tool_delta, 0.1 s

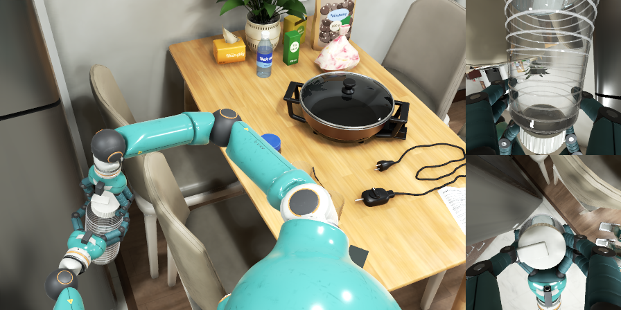R -314 969 863, -20 96 17, 92 25 -29, 61, tips 0 -42 145, 12 36 147, -12 36 147. L -326 1022 873, 24 9 97, -93 -25 25, 84, tips 0 53 145, 12 -49 146, -12 -48 146. Camera 1955, 0 68 73, 100 0 0

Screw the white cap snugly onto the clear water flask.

R498499501495500550485t500528494i500478496m500477495 L497499500500500501485t500471497i500525497m500524497
